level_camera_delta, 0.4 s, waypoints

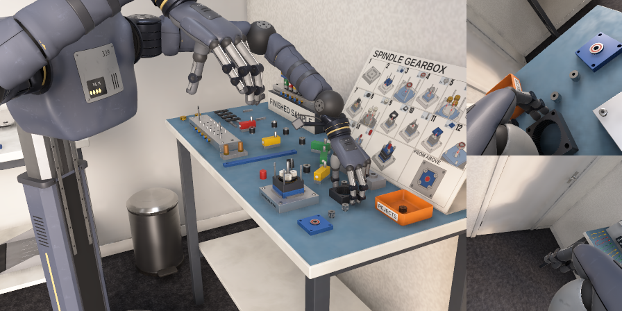R -25 192 729, 0 100 0, 87 0 -49, 96, tips 15 -12 123, 21 106 124, 4 106 125, -13 107 122, -28 104 102. L 249 557 1080, 0 100 0, -38 0 92, 70, tips 15 -5 125, 24 -89 126, 6 -89 125, -10 -40 66, -22 -39 60. Base. Camera 575, -2 38 92, 100 5 0

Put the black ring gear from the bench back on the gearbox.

R500500500 L499500501500500500494t500496500i500503500m500505500r500500500l500500500 B500500500
